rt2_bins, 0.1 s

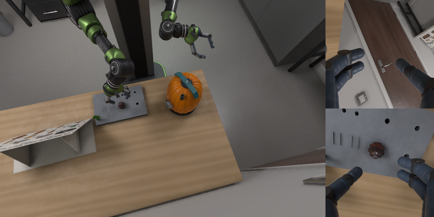R 442 -147 130, 0 1 -100, -30 95 1, 54, tips 0 -36 145, 12 36 146, -12 35 146. L 316 349 211, 58 62 -52, -41 78 47, 48, tips 0 33 145, 12 -32 146, -12 -32 147. Base. Camera 851 -20 959, -35 9 -93, 23 97 1

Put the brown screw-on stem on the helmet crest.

0 128 128 128 128 128 128 145 128 128 128 128 128 128 128 128 128 128 128 128 128 128 128 157 128 128 128 128 128 128 128 128 128 128 128 128
